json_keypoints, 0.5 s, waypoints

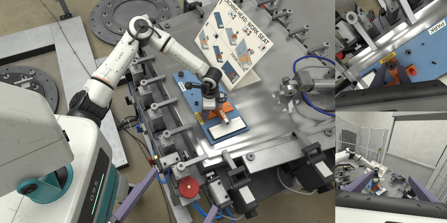R 359 3 482, 45 89 -7, 89 -44 13, 128. L 435 450 56, 2 1 -100, -9 100 1, 36. Base. Camera 357 -86 939, -9 51 -86, 99 13 -3
{"right": {"points": [304.6, -103.3, 489.9, 293.2, 36.1, 472.1, 424.6, -29.3, 491.0]}, "left": {"points": [433.2, 448.9, 175.9, 432.7, 478.1, 56.2, 437.5, 422.6, 55.6]}, "base": [0.0, 0.0, 0.000]}

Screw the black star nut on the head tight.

{"right": {"points": [304.7, -103.7, 489.9, 293.3, 35.7, 472.0, 424.7, -29.7, 490.9]}, "left": {"points": [434.1, 449.3, 175.9, 416.8, 471.2, 55.9, 453.7, 429.5, 55.9]}}
